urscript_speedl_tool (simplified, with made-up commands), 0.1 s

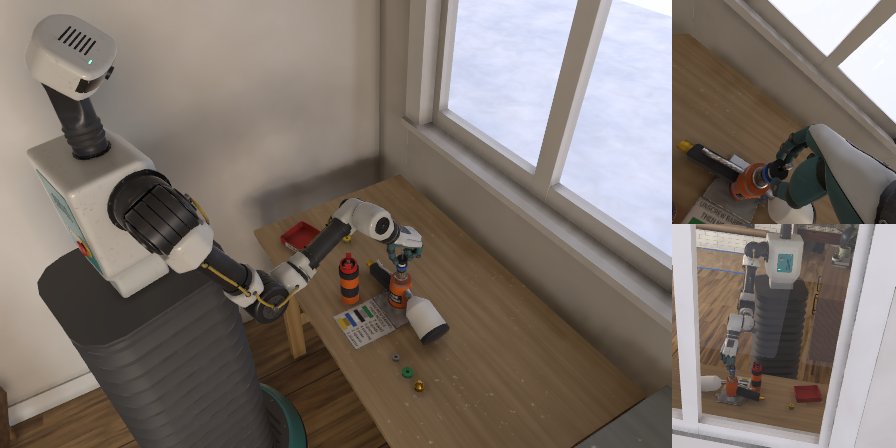R 127 1006 986, 0 100 0, 87 0 50, 24, tips 15 27 124, 23 67 125, 6 66 125, -10 41 65, -21 39 59. Base. Camera 1213, -3 66 75, 100 5 0

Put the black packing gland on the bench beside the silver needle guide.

speedl(in_tool([0.000, 0.000, 0.000, 0.00, 0.00, 0.00]), a=5)
rq_move(235)
set_thumb([0.000, -0.029, 0.007])
set_index([-0.005, 0.011, -0.002])
set_middle([0.000, 0.000, 0.000])
set_ring([0.000, 0.000, 0.000])
set_little([0.009, 0.000, -0.015])
set_base([0.000, 0.000, 0.00])
